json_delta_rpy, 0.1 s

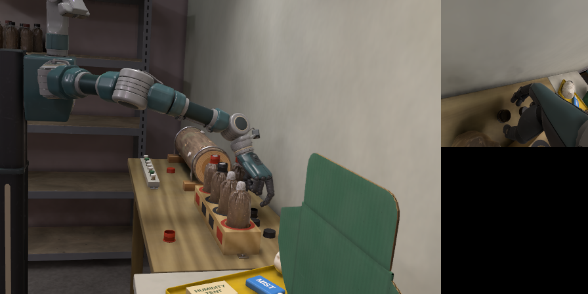R 659 -458 58, -7 8 -99, 65 -75 -11, 48, tips 15 15 124, 24 78 125, 7 78 125, -10 40 66, -21 39 60. Base. Camera 201 -1799 489, 24 95 -20, 97 -23 7

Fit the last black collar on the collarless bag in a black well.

{"arm": {"position": {"x": -0.2, "y": 0.0, "z": -1.9}}}
